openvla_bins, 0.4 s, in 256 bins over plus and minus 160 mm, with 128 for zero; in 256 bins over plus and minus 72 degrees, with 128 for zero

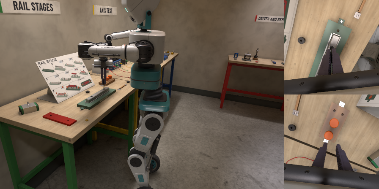R -301 -243 1769, -5 92 38, -99 -8 7, 28. L -283 -90 1459, -5 92 38, 99 -1 16, 5. Base. Camera 588, 5 -92 -38

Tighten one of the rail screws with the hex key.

128 128 128 128 128 128 57 128 123 126 130 84 109 0 128 128 128
